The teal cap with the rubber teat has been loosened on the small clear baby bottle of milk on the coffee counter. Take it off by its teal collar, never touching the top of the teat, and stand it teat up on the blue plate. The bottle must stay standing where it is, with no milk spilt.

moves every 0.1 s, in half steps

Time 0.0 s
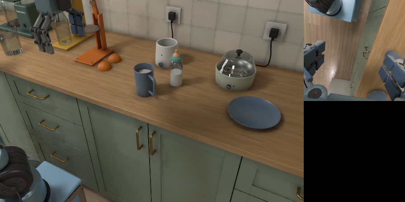C538 R429590435500600500548500588120

R497498502500500500491
R507502512499498498500
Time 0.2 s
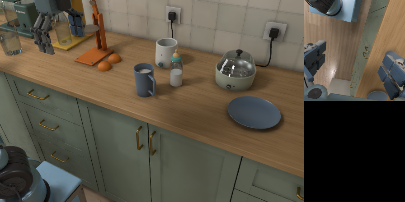C538 R429590435500600500548500588113

R523506524496496493484
R542510540497492490500
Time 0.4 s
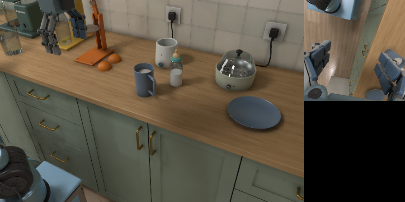C538 R432591437503600499546500589102

R557514555497492490489
R569518564497492490500
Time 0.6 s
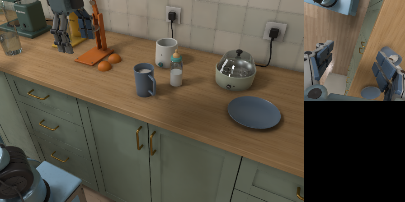C538 R439592443506600498543499590093

R579520572496492489489
R582520575496492489500
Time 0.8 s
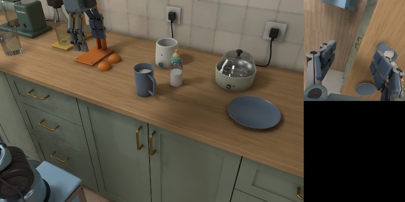C538 R447594450510599496540499592083

R585520576497492490495
R585520576497492490500
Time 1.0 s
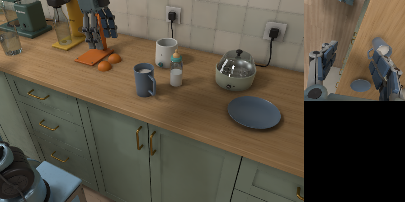C538 R456597458513599495538500593080

R585522576497492488500
R583522577497494488500
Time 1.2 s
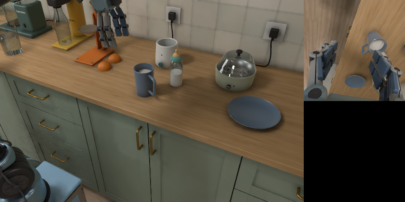C538 R465599465517598494535499594080

R582520575498494489500
R585520576497492490500
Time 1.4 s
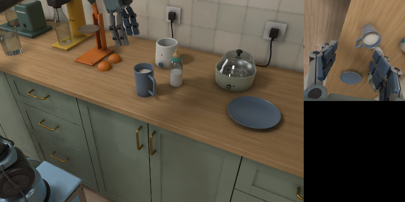C538 R474601473520598494533499594080

R585520576496492489500
R585522576497492488500
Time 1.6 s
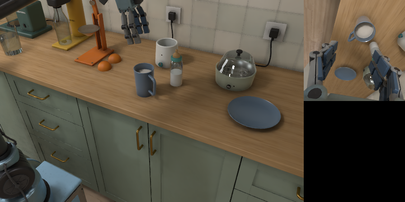C538 R483604481524597493530500595080

R582522575498492489500
R585526571497492490500
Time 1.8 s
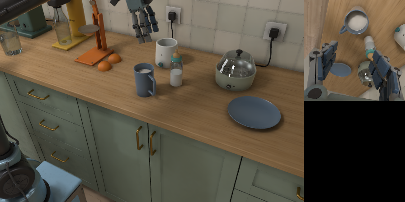C538 R490605486526596493528499596080

R585530571496492489500
R577532562497492490500
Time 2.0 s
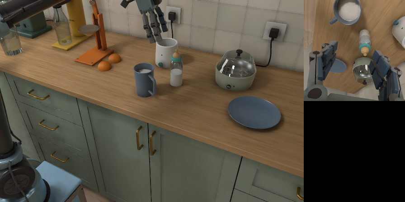C538 R501609495531595492525501597080

R567534552500494493500
R552532534500498496500
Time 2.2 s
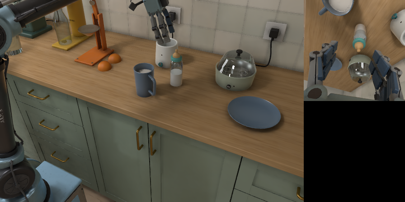C538 R508613500533594492523500597080

R536526523
R519516512
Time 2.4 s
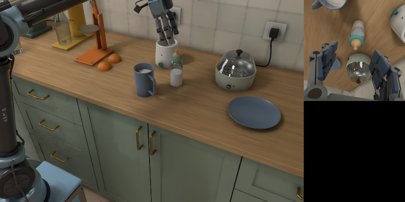C538 R511615501533594491524501597080

hold
hold
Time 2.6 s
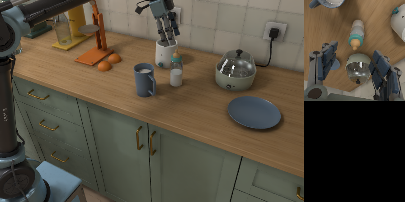C538 R512616502533594492524500597080

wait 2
R497498502
R495496503
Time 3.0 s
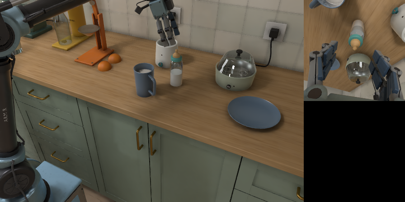C538 R511616502533594492524500597080

hold
hold
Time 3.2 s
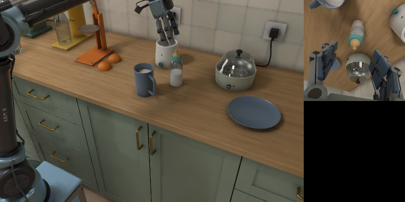C538 R511616502533594492523500597080

hold
R507514500
R517534497500500500496
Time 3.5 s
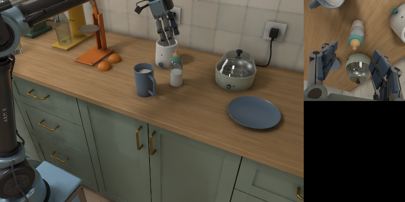C538 R512617502533594492523500597080

R527552494
R527560491500500500493
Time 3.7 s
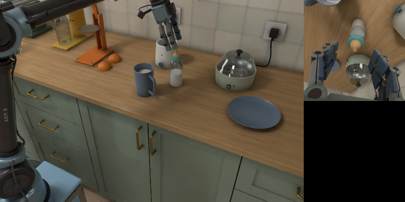C538 R514621501533594492524500597077

R524558493
R518546494500500500496
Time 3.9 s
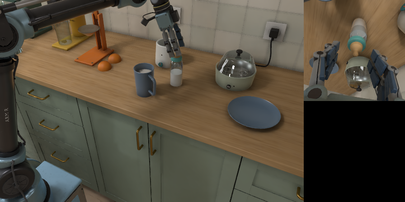C538 R517627500533594492523500597072

R509530499
R504518500
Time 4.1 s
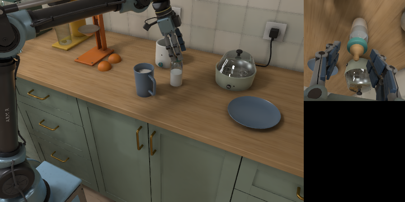C538 R519632500533594492523500597068

R501506502
hold
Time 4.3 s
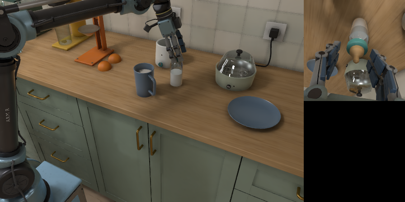C538 R519634500533594492523500597068

hold
hold
R498500501499500498472
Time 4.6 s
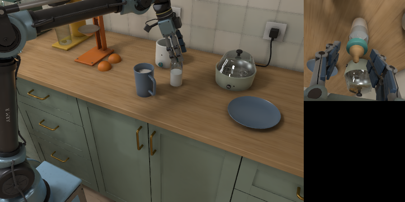C538 R519633500533594492523500597068

hold
R497498502
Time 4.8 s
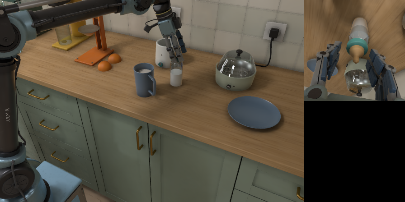C538 R519634500534594492523500597065

hold
hold
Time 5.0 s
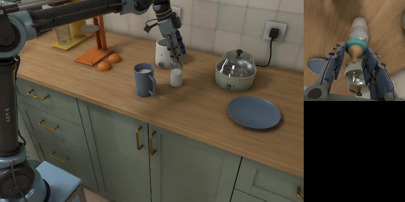C538 R519634500534594492523500597044

hold
R498498501500500500494
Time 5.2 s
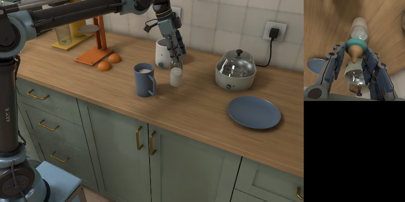C538 R519634500534594492523500597044

hold
hold
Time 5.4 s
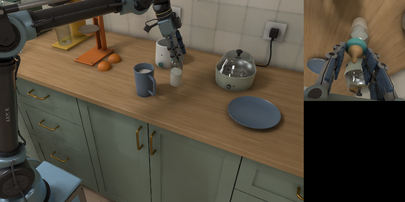C538 R519634500534594492523500597044

R498488501
R498474501
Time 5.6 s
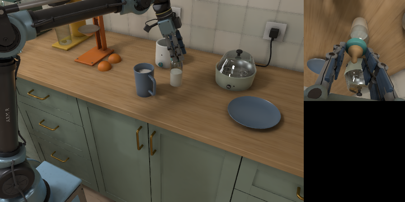C538 R519633500534594492523500597044

R499454498
R506440494
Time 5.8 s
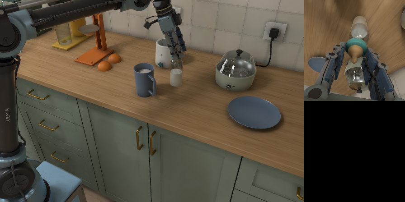C538 R519629500533594492523500597044

R530440476
R556452456
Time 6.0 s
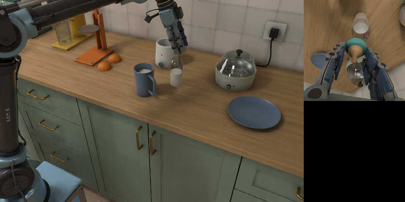C538 R520624499533594492523500597044

R576474440
R584492433
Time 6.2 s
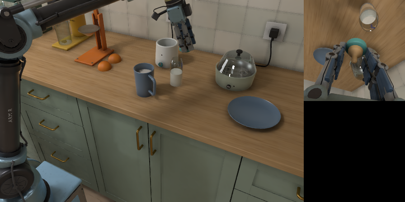C538 R529619492533594492523500597044

R590504432
R590504432
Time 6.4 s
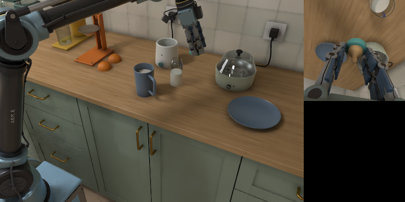C538 R539620485533594492523500597044

R588504433
R587504431
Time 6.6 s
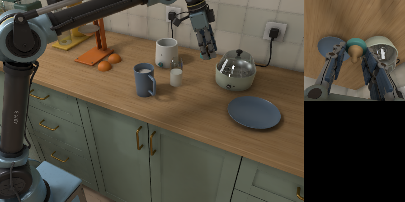C538 R548620478533594492523500597044

R588506433
R588504433
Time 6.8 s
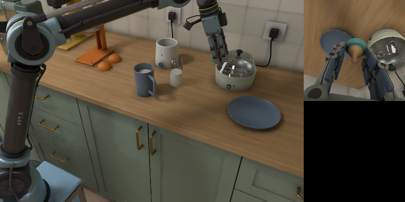C538 R555621472533594492523500597044

R587506434
R587510434
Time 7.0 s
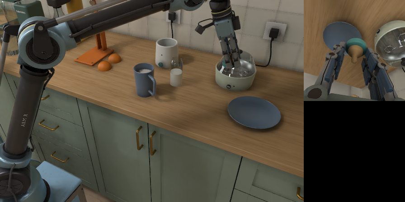C538 R567621464533594492523500597044

R585522435
R580536438
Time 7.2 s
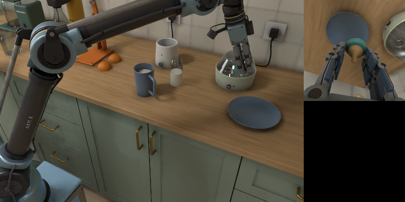C538 R576624457533594492523500597044

R567560448
R553578460
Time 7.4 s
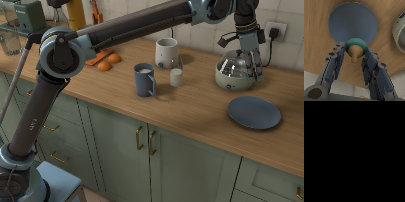C538 R583629451533594492523500597044

R534594476
R520600486
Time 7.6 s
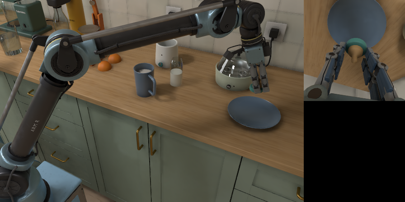C538 R588639448534594492523500597044

R506592494
R499576498
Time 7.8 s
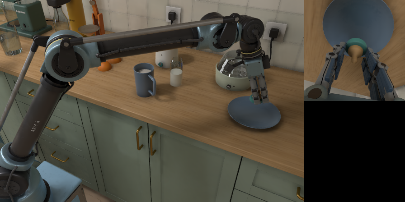C538 R589650447534594492523500597044

R497554502
R498536501
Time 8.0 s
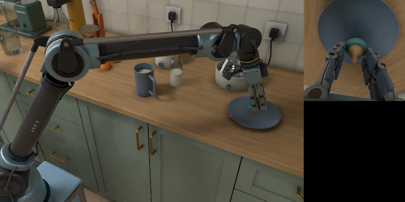C538 R589655447534594492523500597044

R498516501
hold
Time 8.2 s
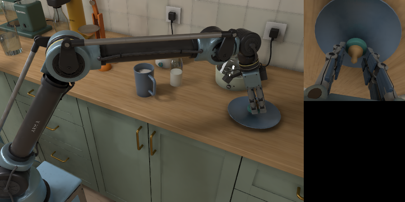C538 R589659447534594492523500597044

hold
hold
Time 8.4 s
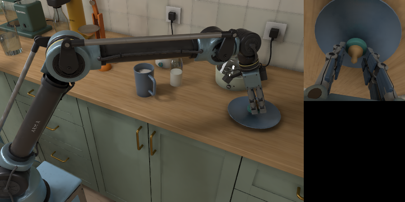C538 R589658447534594492523500597044

hold
hold
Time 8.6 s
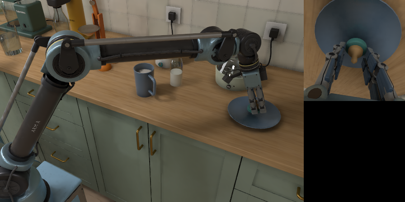C538 R589658447534594492523500597044

R498502504
R498506504
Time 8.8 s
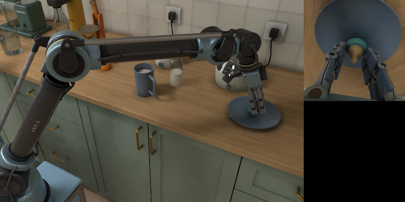C538 R589658447534594492523500597044

R498508501
R497508499
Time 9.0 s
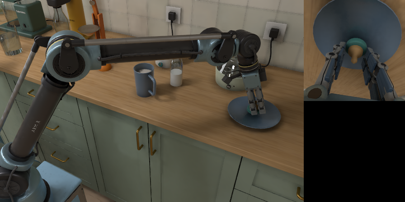C538 R589660447534594492523500597044

R498508501
R498508501
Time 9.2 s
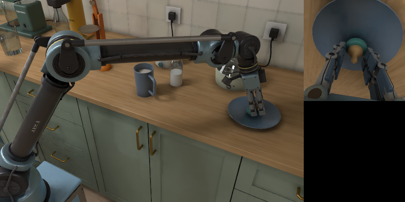C538 R589661447534594492523500597044

R498508501
R498508501
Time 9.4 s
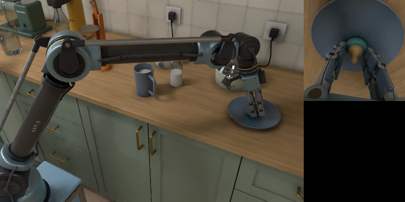C538 R589662447534594492523500597044

R498506501
R498506501
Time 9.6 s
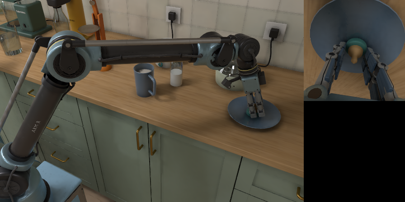C538 R589663447534594492523500597044

R498504501
R498498501
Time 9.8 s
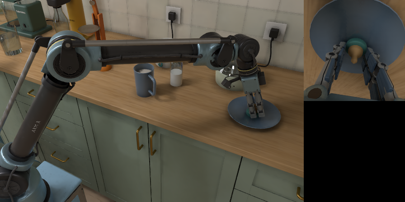C538 R589663447534594492523500597044

hold
hold
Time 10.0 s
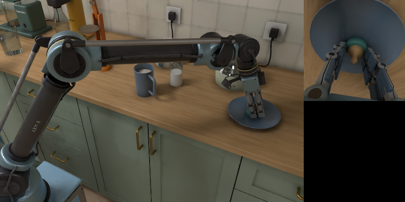C538 R589663447534594492523500597044

hold
hold
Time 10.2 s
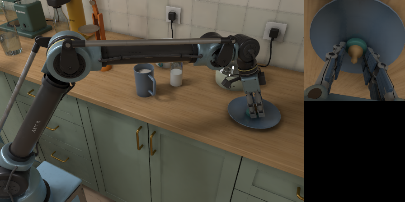C538 R589663447534594492523500597044

hold
R498498501500500500528
